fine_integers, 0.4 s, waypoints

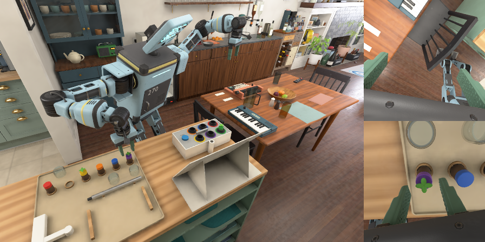R 298 -455 95, 0 0 -100, -25 -97 0, 46. L 424 440 389, 0 0 -100, 0 -100 0, 110. Base. Camera 899 -830 756, -47 66 -58, 81 59 1
29819,-45548,9520,31155,-4002,28,4583,42445,43987,38924,31384,11,-2,11000,0,0,0

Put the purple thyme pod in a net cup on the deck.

29742,-45475,6298,31176,-3858,93,4583,42476,43964,38876,31419,13,1,11000,14,17,1
